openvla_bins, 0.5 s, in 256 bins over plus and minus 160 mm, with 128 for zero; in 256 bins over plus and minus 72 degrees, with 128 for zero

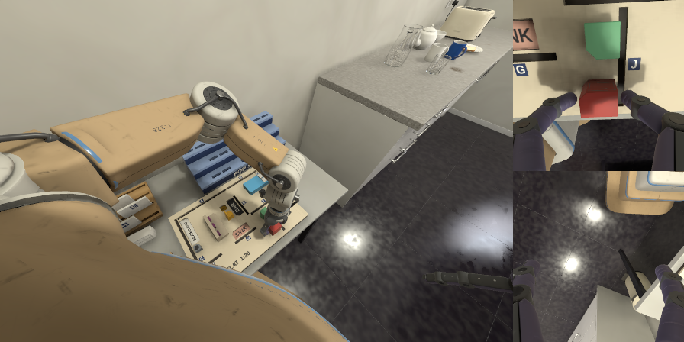R 392 227 308, 0 62 78, -88 -37 30, 126, tips 0 -74 146, 0 74 147. L 63 196 629, 0 62 79, 79 -48 38, 49, tips 0 33 146, 0 -32 146. Base. Head 29 52. Camera 663, 0 -62 -79

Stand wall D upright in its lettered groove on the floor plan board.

128 128 128 128 128 128 255 128 128 128 128 128 128 128 115 111 128 128 128 98 128 128 128 128 128 128 128 128 128 128 128
